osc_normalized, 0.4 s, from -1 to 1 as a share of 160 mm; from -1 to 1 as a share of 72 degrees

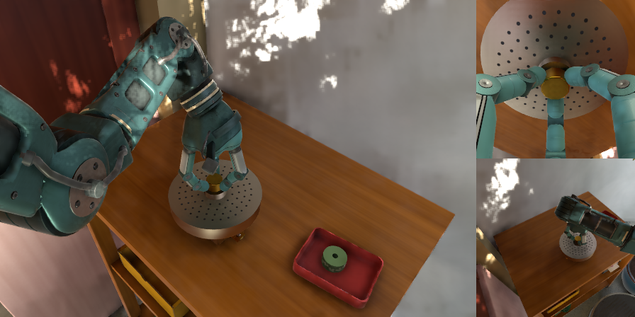R 473 103 115, 0 0 -100, -20 98 1, 24, tips 0 -20 152, 17 10 151, -18 11 152. Camera 152 -213 583, 57 46 -68, 64 -77 0

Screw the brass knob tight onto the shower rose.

[-0.002, -0.003, 0.001, -0.001, -0.002, -0.208, 0.88, 0.000, 0.000, 0.000, 0.000, 0.000, 0.000, 0.000, 0.000, 0.000]
